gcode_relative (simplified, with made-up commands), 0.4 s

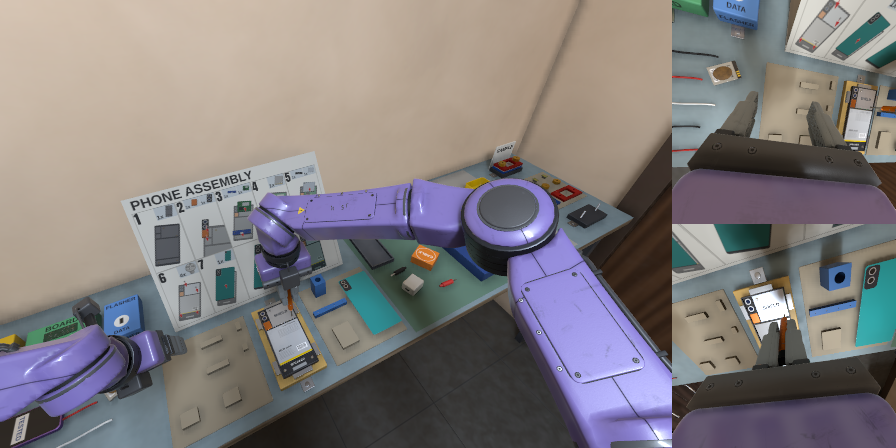R 545 -12 894, 0 0 -100, 20 -98 0, 11. L 455 224 909, 49 -3 -87, 22 -96 15, 70. Base. Camera 132 -18 1450, 73 -17 -66, -22 -97 0

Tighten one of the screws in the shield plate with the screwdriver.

T1 G91 G1 X-0.1 Y-2.1 Z-1.1 A0.3 B-0.1 C-46.3 S0.0
